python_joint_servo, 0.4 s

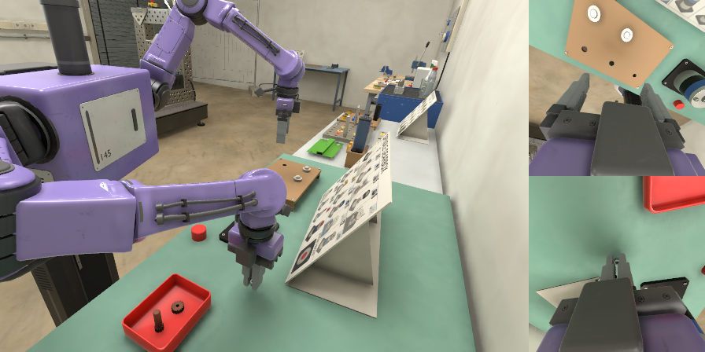R joints 101 42 68 102 69 88 -41, 500 -164 41, 0 0 -100, -95 31 0, 9. L joints 160 20 3 103 -4 -70 28, 491 309 197, 0 0 -100, 0 -100 0, 94. Torso joints 740. Base. Camera 562 -557 488, -12 88 -46, 98 17 7
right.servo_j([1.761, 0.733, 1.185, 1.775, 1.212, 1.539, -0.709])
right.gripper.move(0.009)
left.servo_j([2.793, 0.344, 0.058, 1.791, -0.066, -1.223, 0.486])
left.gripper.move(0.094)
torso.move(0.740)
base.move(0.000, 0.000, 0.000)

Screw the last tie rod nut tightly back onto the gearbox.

right.servo_j([1.907, 0.590, 1.224, 1.740, 1.331, 1.648, -1.264])
right.gripper.move(0.000)
left.servo_j([2.791, 0.345, 0.058, 1.789, -0.066, -1.223, 0.485])
